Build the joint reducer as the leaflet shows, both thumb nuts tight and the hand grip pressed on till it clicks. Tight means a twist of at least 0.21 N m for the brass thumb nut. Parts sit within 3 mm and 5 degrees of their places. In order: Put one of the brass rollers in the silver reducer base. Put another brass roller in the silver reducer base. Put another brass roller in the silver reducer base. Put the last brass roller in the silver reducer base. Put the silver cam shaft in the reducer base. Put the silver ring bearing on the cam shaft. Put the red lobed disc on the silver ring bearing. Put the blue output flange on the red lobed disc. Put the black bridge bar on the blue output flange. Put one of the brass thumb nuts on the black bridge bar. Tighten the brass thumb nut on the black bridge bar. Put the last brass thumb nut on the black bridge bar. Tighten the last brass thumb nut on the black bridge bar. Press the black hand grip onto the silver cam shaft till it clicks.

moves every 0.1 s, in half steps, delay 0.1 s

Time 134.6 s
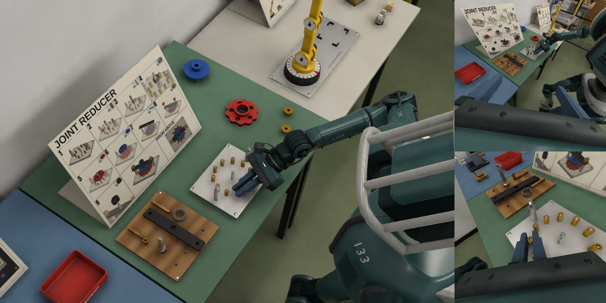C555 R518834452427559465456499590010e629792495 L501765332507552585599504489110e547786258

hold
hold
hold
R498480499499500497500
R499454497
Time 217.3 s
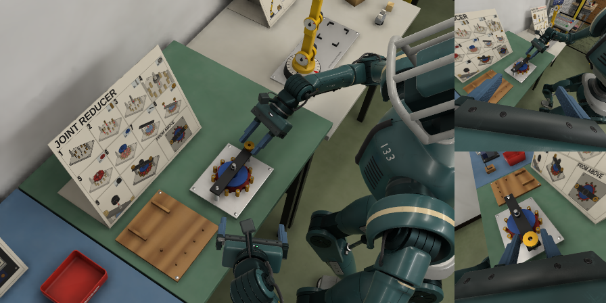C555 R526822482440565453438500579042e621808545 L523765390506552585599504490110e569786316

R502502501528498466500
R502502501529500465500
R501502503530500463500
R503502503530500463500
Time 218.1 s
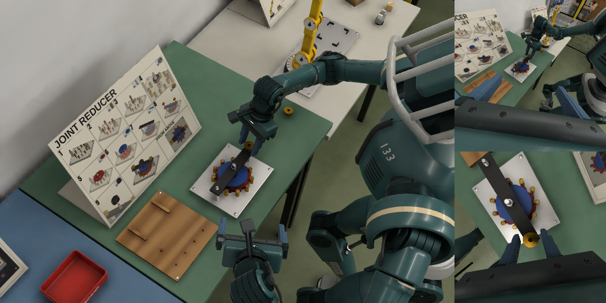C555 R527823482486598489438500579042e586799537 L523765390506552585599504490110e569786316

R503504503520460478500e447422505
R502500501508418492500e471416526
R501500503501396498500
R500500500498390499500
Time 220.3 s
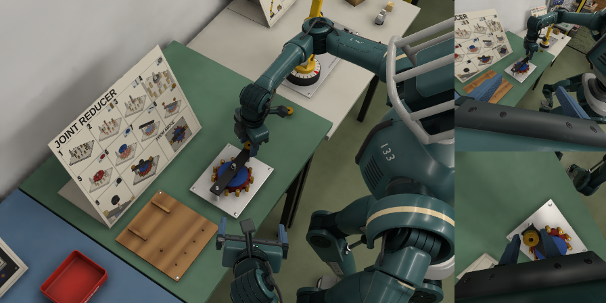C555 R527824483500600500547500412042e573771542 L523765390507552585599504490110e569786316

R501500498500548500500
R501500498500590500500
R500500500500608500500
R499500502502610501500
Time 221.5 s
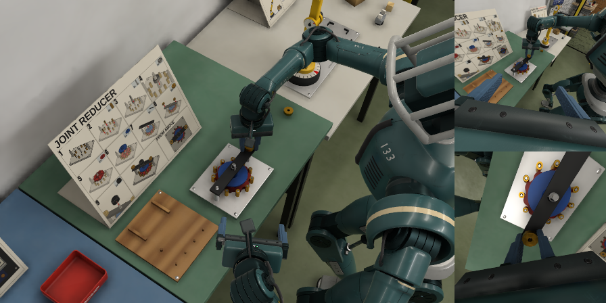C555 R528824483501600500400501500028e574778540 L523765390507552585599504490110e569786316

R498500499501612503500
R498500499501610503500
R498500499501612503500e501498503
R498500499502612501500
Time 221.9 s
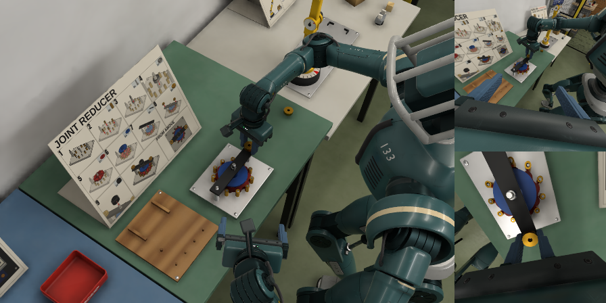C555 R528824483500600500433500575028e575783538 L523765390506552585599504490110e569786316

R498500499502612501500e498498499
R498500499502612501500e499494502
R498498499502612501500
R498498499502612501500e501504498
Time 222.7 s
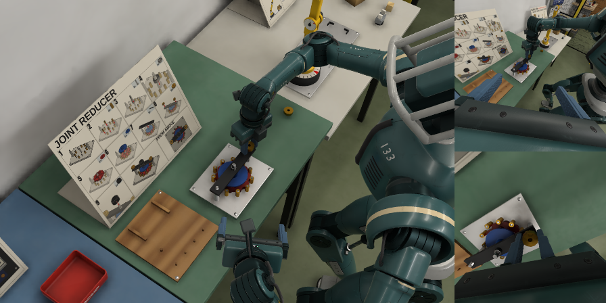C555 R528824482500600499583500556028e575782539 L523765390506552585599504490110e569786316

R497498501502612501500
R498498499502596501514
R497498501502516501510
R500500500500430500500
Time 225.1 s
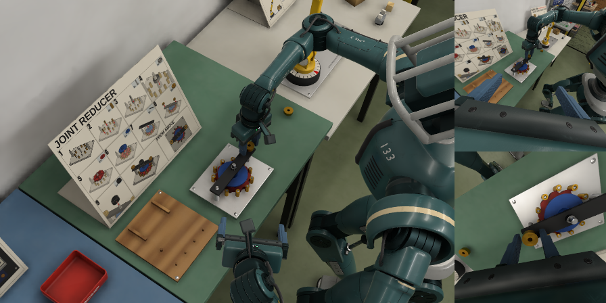C555 R527824482500600500436500423038e573768542 L523765390507552585599504490110e569786316

R500500500499384497500
R500500500498384499500
R499500502500384500500
R500500500500398500486
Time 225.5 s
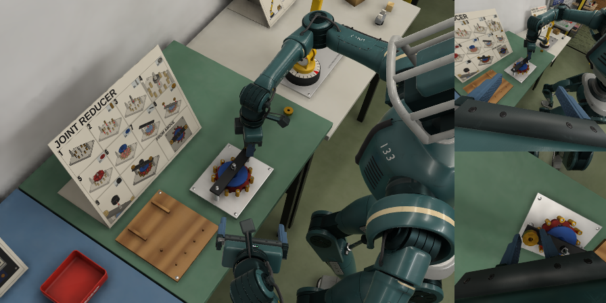C555 R527824482500600500519500402038e572766542 L523765390507552585599504490110e569786316

R500500500500482500500
R500500500500570500500
R499500502502610501500
R497500501502616501500
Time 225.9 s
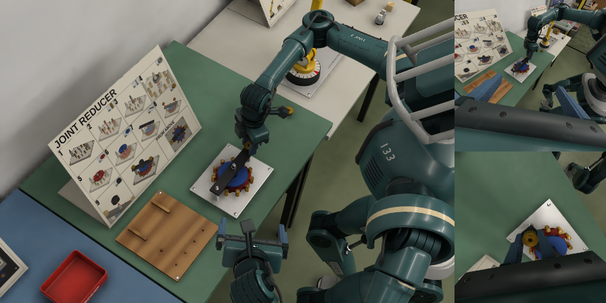C555 R528824482500600500535500406029e572766542 L523765390506552585599504490110e569786316

R499500502502618501494
R499500502502618501500e500502500
R499500502502616501500
R499500502502616501500
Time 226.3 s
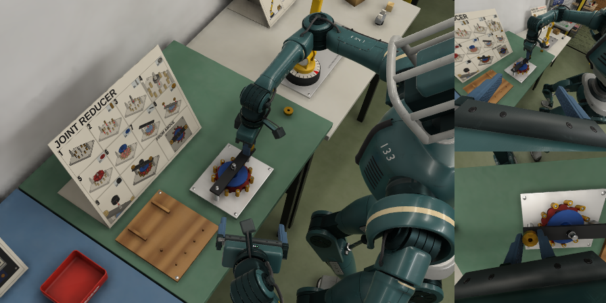C555 R528824482500600500449500414029e573768542 L523765390506552585599504490110e569786316

R499500502502618501500
R499500502502618501500
R499500502502616501500
R499500502502616501500
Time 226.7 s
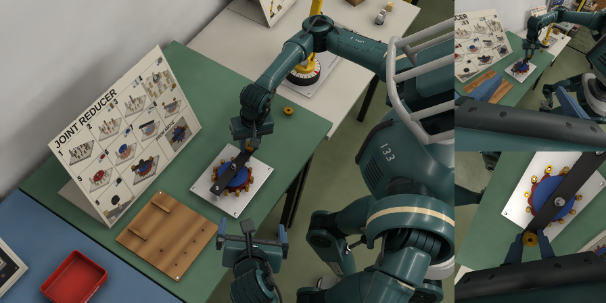C555 R528824482500600499401500485029e573770542 L523765390507552585599504490110e569786316

R499500502502616501500
R499500502502616501500
R499498502502616501500
R499498502502618501500
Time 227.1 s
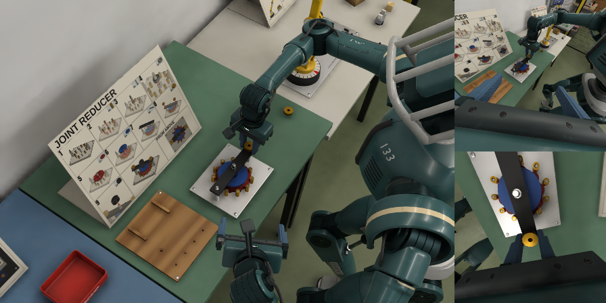C555 R527824482500600499426501567029e573773541 L523765390506552585599504490110e569786316

R499498502502618501500
R499498502502616501500
R499498502504616500500
R500498500504616500500
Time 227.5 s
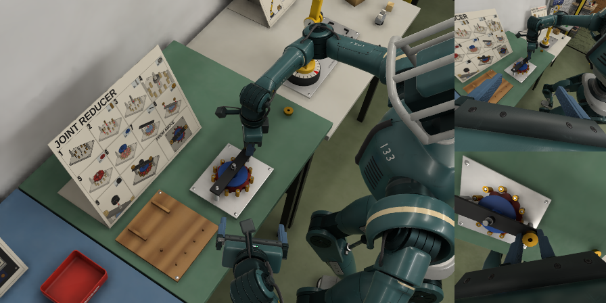C555 R527824482500600499505501600029e574776541 L523765390507552585599504490110e569786316

R500498500502616501500e500508496
R500498500502616501500
R500498500502618501500
R500498500502618501500
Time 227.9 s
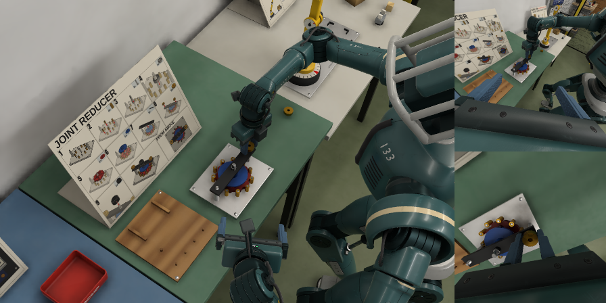C555 R527824482500600500580500559029e575779540 L523765390507552585599504490110e569786316

R498498499502616501500
R498498499502608501500
R498498499500568500500
hold
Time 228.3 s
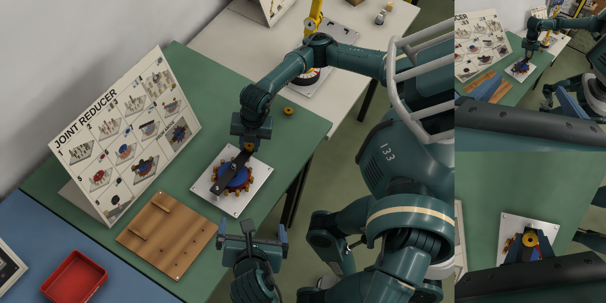C555 R528825483500600500597500477029e575783538 L523765390507552585599504490110e569786316

hold
hold
R498498499499450502514
R498498499499402502510
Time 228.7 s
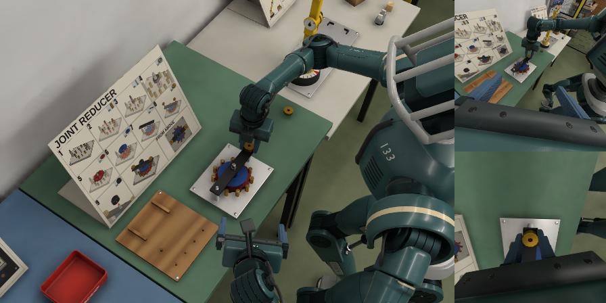C555 R528825483501600500594500467029e575784538 L523765390507552585599504490110e569786316

R500500500498384499500
R502500501499384497500
R500500500501384498500
R500500500500384500500
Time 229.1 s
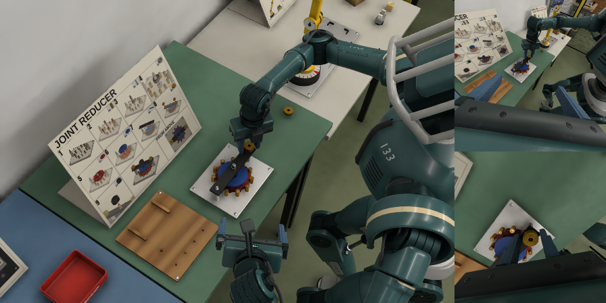C555 R527824482500600500589500545039e575780540 L523765390506552585599504490110e569786316

R500500500498384499500
R500500500498386499500
R502500501498386499500
R500500500498384499500
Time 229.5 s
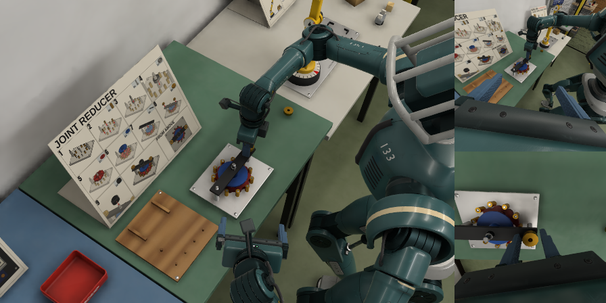C555 R527824482500600500522500597039e574776540 L523765390507552585599504490110e569786316

R500500500500384500500
R500500500500384500500
R500500500498384499500
R500500500498386499500
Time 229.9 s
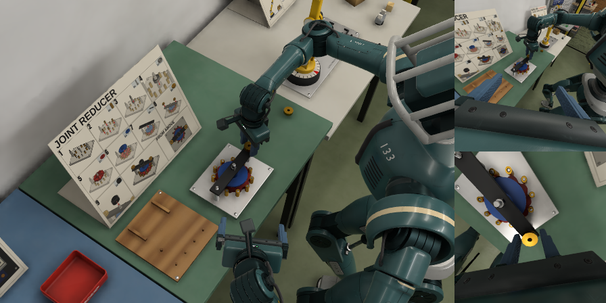C555 R527824482500600500439500579039e573773541 L523765390507552585599504490110e569786316

R499500502500386500500
R500500500500384500500
R500500500499384497500
R500500500499386497500
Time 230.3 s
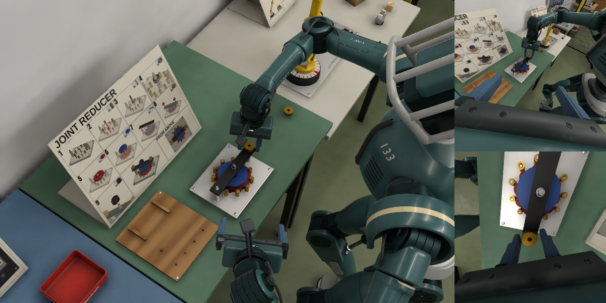C555 R527824482500600500400500504039e573771542 L523765390507552585599504490110e569786316

R500500500500384500500
R500500500500384500500
R500498500498386499500
R500500500499384497500
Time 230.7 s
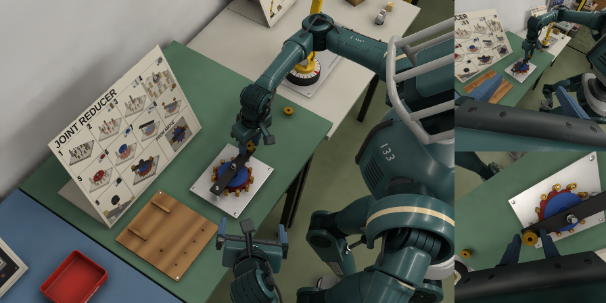C555 R527824482500600500433500425039e572768542 L523765390507552585599504490110e569786316

R500500500501384498500
R500500500498386499500
R500500500498384499500
R499500502500400500485
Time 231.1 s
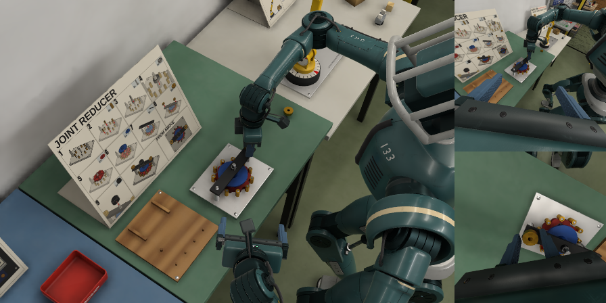C555 R527824482500600500515500401039e572766542 L523765390507552585599504490110e569786316

R500500500500482500500
R500500500500570500500
R499500502502610501500
R499500502502618501500
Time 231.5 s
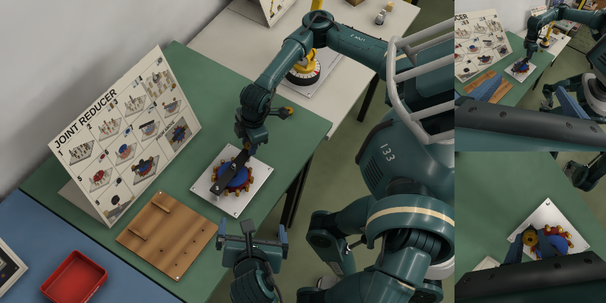C555 R527824482500600500530500405029e572766542 L523765390506552585599504490110e569786316

R499500502502618501494e500502500
R499500502502618501500
R499500502502618501500
R499500502502616501500
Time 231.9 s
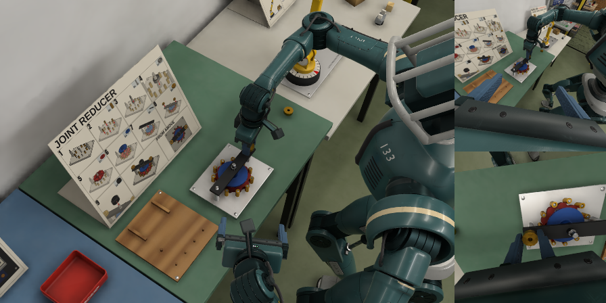C555 R527824482500600500445500417029e572767542 L523765390507552585599504490110e569786316

R499500502502616501500
R499500502502616501500
R499500502502616501500
R499500502502616501500
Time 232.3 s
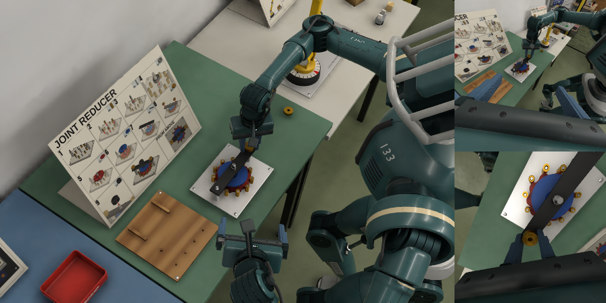C555 R527824482500600499401500490029e573770542 L523765390506552585599504490110e569786316

R499498502502616501500
R497498501503618499500
R497498501503618499500
R497498501502616501500
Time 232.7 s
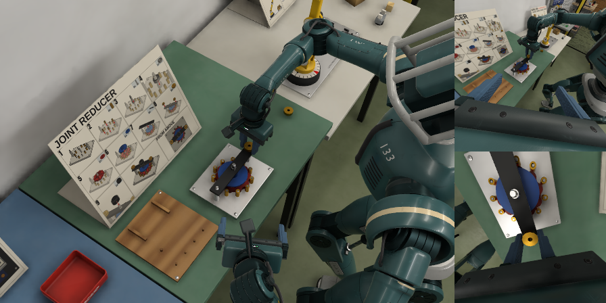C555 R528824482501600499429501571029e573773541 L523765390507552585599504490110e569786316

R497498501504616502500
R497498501504616502500
R497498501504616502500
R497498501504616502500
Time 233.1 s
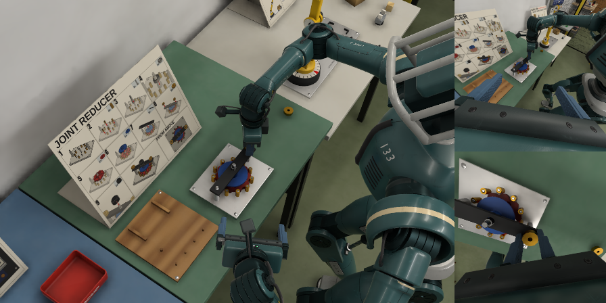C555 R528824482501600499510501600029e574776541 L523765390506552585599504490110e569786316

R497498501504618502500e502510496
R497498501502618501500
R497498501502616501500
R497498501502616501500
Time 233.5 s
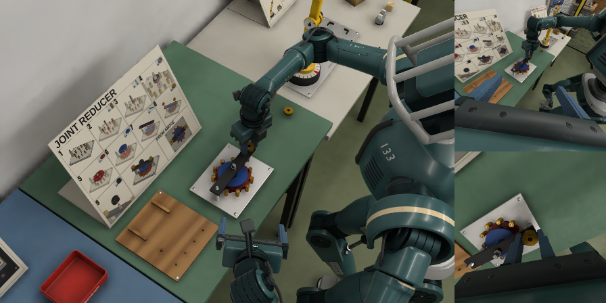C555 R528824482500600499583500555029e575779540 L523765390506552585599504490110e569786316

R497498501502616501500
R497498501502600501514
R499498502502520501509
R499498502502432501500
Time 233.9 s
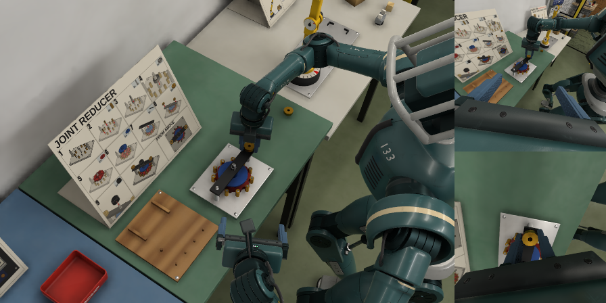C555 R527825482500600499597500475029e575783539 L523765390507552585599504490110e569786316

R501500498500390500500
R501500498499382497500
R500500500499384497500
R500500500500384500500
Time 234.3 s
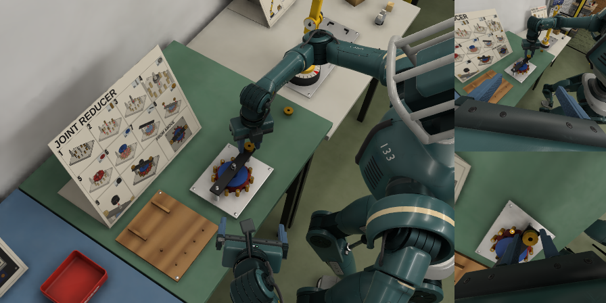C555 R527824482500600500591500541038e575780540 L523765390506552585599504490110e569786316

R500500500500384500500
R500498500498384499500
R500500500498384499500
R500500500498382499500
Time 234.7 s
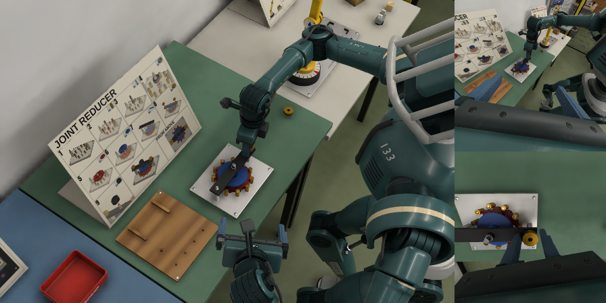C555 R527824483500600500526500597038e574776540 L523765390507552585599504490110e569786316

R500500500498384499500
R500500500500384500500
R500500500500384500500
R500500500498384499500
